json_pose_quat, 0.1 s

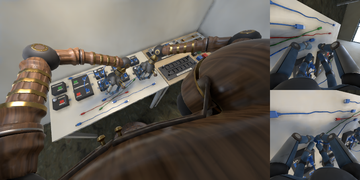R 521 -312 61, 2 48 -88, 73 60 34, 19, tips 0 -18 177, 19 -3 177, -3 20 177, -15 0 175. L 508 14 90, -13 71 -69, -78 36 51, 36, tips 0 28 179, 28 0 179, 0 -27 179, -28 0 179. Base. Camera 94 -33 761, 42 -21 -88, -46 -89 0
{"right": {"position": [0.521, -0.312, 0.061], "rotation": [0.091, -0.385, -0.889, -0.230], "gripper": 0.019, "thumb": [0.000, -0.018, 0.177], "index": [0.019, -0.003, 0.177], "middle": [-0.003, 0.020, 0.177], "ring": [-0.015, 0.000, 0.175]}, "left": {"position": [0.508, 0.014, 0.090], "rotation": [0.116, -0.424, 0.817, 0.373], "gripper": 0.036, "thumb": [0.000, 0.028, 0.179], "index": [0.028, 0.000, 0.179], "middle": [0.000, -0.027, 0.179], "ring": [-0.028, 0.000, 0.179]}, "base": [0.000, 0.000, 0.000]}

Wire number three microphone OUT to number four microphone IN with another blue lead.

{"right": {"position": [0.524, -0.332, 0.061], "rotation": [0.091, -0.385, -0.889, -0.231], "gripper": 0.004, "thumb": [0.000, -0.018, 0.176], "index": [0.014, 0.000, 0.175], "middle": [0.000, 0.016, 0.175]}, "left": {"position": [0.502, 0.002, 0.085], "rotation": [0.123, -0.415, 0.823, 0.369]}}
